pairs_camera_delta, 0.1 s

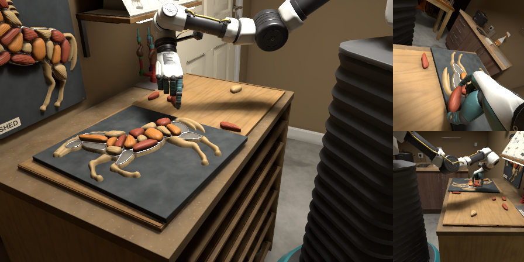R -62 -96 988, 1 88 47, 18 46 -87, 47, tips 15 5 124, 15 89 126, 6 45 63, -10 43 56, -22 42 51. Base. Camera 471, -1 -88 -47

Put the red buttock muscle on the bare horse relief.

position x=+0 y=+0 z=+0 grip=-15 thumb thumb_x=+0 thumb_y=+8 thumb_z=+0 index index_x=+0 index_y=-8 index_z=+0 middle middle_x=+0 middle_y=+0 middle_z=+0 ring ring_x=+0 ring_y=+0 ring_z=+0 little little_x=+0 little_y=+0 little_z=+0 | base forward=-26 left=-29 turn_left=+6.2
